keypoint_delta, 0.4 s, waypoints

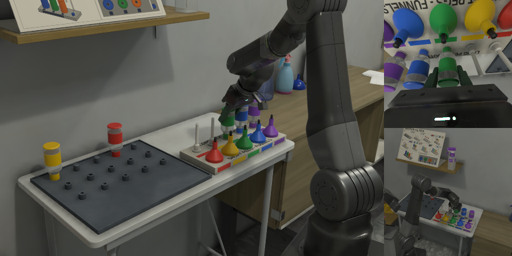R 132 535 1365, -35 87 36, -72 0 -70, 45. Base. Camera 641, 1 39 92, 100 -2 0

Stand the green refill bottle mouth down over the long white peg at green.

R500498499508500508491499492 B500500500
